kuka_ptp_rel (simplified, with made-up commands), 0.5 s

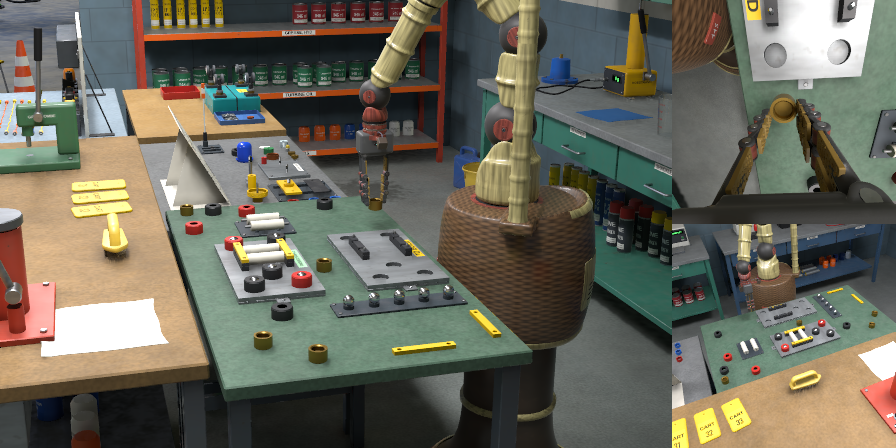R joints 5 -5 36 121 -1 28 52, 395 -34 95, 0 -1 -100, 83 56 -1, 36. Torso joints 248. Base. Camera -363 2380 832, 32 -90 -31, -94 -34 0

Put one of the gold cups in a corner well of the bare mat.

PTP_REL {A1 -8.03, A2 -1.00, A3 4.18, A4 4.31, A5 0.17, A6 -7.39, A7 7.88}
GRIP(27.8)
